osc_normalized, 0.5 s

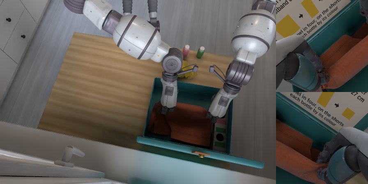R 885 143 887, -4 1 -100, 98 -21 -4, 3, tips 20 47 152, 32 70 154, 6 72 154. L 926 339 884, -3 2 -100, -93 38 4, 0, tips 28 -53 152, 26 -75 156, 6 -61 151. Camera 1217 38 1873, -37 -4 -93, 0 100 -4

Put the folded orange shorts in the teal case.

[-0.206, 0.044, -0.183, 0.040, 0.179, -0.001, 1.00, 0.000, 0.000, 0.000, 0.000, 0.000, 0.000, 0.000, 0.000, 0.000, -0.213, 0.042, -0.184, 0.061, 0.183, 0.012, 1.00, 0.000, 0.000, 0.000, 0.000, 0.000, 0.000, 0.000, 0.000, 0.000]
